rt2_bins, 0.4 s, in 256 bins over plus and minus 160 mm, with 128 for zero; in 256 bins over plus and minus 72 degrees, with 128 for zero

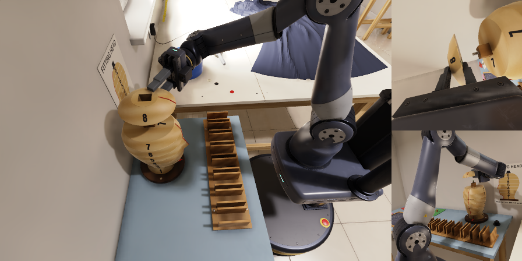R 589 -14 309, 56 83 -10, -1 -11 -99, 31. Base. Camera 489 367 627, 0 -62 -79, -100 4 -3

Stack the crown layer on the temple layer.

0 139 126 107 137 128 127 209 128 128 128
